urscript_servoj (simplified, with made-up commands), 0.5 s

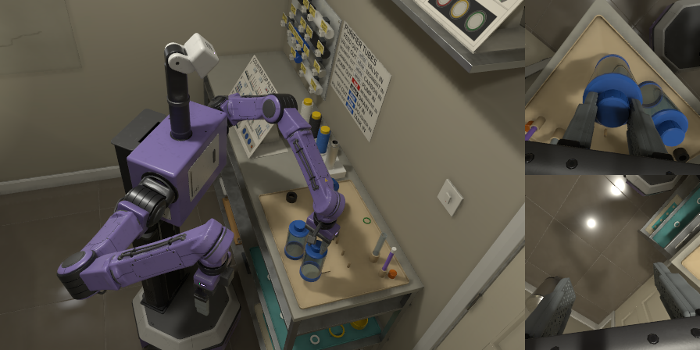R joints 169 78 43 108 -1 -156 95, 381 -410 399, 0 0 -100, 0 100 0, 94. L joints 129 -12 35 67 0 -77 135, 551 -28 213, 0 0 -100, -95 31 0, 37. Torso joints 825. Base. Camera 644 -883 1366, -23 66 -72, 91 40 7
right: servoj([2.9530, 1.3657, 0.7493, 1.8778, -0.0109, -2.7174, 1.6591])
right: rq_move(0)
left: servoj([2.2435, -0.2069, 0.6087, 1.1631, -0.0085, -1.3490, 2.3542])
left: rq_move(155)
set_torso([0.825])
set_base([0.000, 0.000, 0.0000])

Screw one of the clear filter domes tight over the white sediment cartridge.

right: servoj([2.9551, 1.3649, 0.7486, 1.8785, -0.0089, -2.7184, 1.6612])
left: servoj([2.5041, 0.0045, 0.5762, 1.2780, 0.1182, -1.5823, 2.5048])
left: rq_move(255)
set_base([0.000, 0.000, 0.0002])
